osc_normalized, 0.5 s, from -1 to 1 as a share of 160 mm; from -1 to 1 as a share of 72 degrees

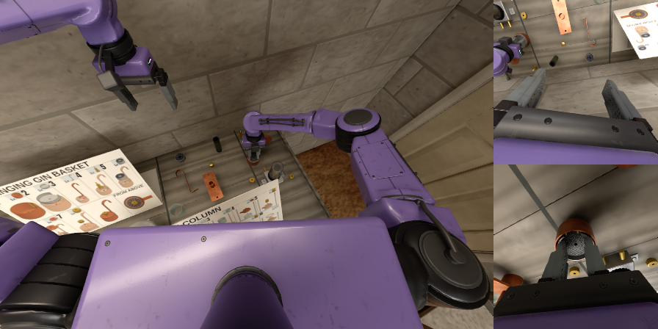R 478 -50 49, -19 -2 -98, 9 -100 0, 30. L 437 224 439, 0 0 -100, 0 100 0, 94. Base. Head -2 66. Camera 110 -2 758, 41 -2 -91, -4 -100 0

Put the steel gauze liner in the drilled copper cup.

[-0.005, 0.000, -0.076, 0.000, 0.000, 0.000, 0.31, 0.000, 0.000, 0.000, 0.000, 0.000, 0.000, -1.00, 0.000, 0.000, 0.000, 0.000, 0.000]
